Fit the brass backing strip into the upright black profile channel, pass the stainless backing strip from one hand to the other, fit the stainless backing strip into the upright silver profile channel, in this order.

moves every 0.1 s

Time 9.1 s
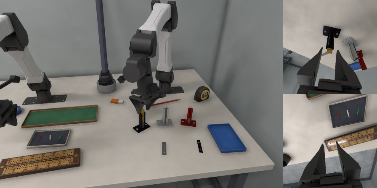C532 R395609380501600500599500513035 L502617409509598480574507567040

R502499501 L499476499500501500500
R513496503499497496500 L504479492502506501500
R526492507498494492500 L512491485504514501500
R543489510497490487500 L520500477506523502500
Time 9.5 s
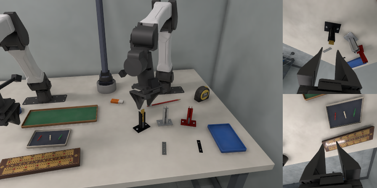C532 R399607382505600499599495516035 L504610406507598481579506561040

R553487512496488484500 L525503473508528503500
R560483512496486482500 L527506469509531503500
R561480512496486482500 L527510469509531503500
R562478513496485482500 L526521471508528503500
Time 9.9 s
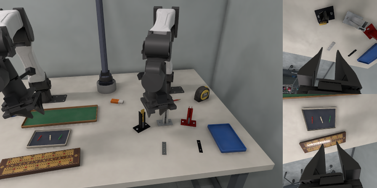C532 R420602386526596497591476533035 L513612395499600490596504528040

R562478516495486482500 L524532475507525503500
R563478517495486481500 L518540482506518502500
R561479517496486482500 L512540490504512502500
R555482515497487483500 L506533494502507501500
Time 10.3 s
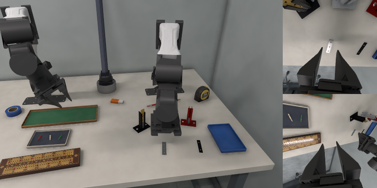C532 R443594391548588499576459550035 L520625388495600499600505504040

R549483513497489485500 L503525495
R540487510497491488500 L501515497501502501500
R531491508498493491500
R521495504499495494500
